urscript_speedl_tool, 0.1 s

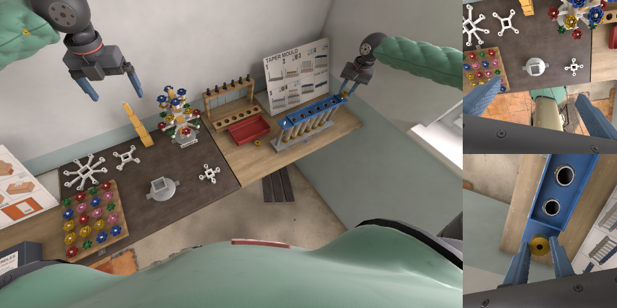R 516 617 706, 0 100 0, -88 0 48, 29. L -312 376 422, 0 100 0, 99 0 12, 110. Base. Camera 840, 0 85 52, 100 0 0

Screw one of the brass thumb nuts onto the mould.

speedl(in_tool([-0.003, 0.001, 0.020, 0.00, 0.00, 0.00]), a=5) # right
rq_move(255) # right
speedl(in_tool([0.000, 0.000, 0.000, 0.00, 0.00, 0.00]), a=5) # left
rq_move(0) # left
set_base([0.000, 0.000, 0.00])
